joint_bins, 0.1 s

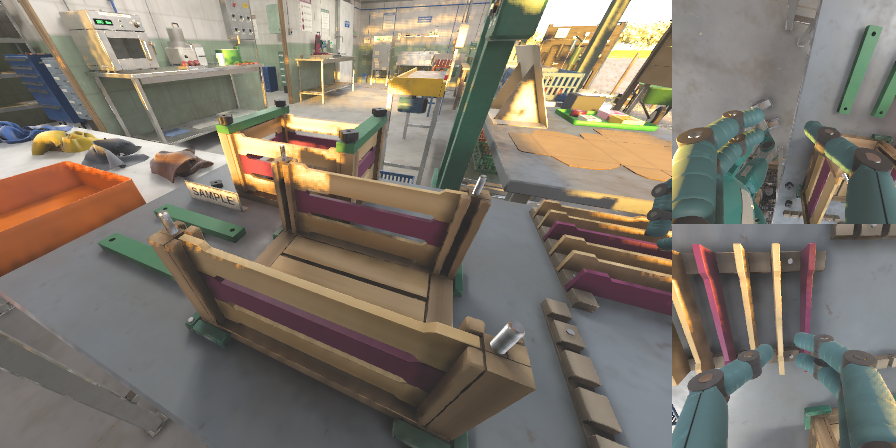R joints 66 95 -79 102 -79 66 46, 373 -457 106, -9 7 -99, -89 45 11, 20, tips 0 -19 145, 12 18 147, -12 18 146. L joints 101 106 -87 138 -78 78 31, 299 329 252, 0 0 -100, 93 -36 0, 39, tips 0 29 145, 12 -27 146, -12 -28 147. Torso joints 471. Base. Head -5 38. Camera 194 -8 294, 78 -7 -62, -9 -100 0

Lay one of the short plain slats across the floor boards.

127 128 129 128 128 128 128 41 128 128 128 128 128 128 128 128 128 128 128 128 128 128 128 128 80 128 128 128 128 128 128 128 128 128 128 128 128 128 128 128
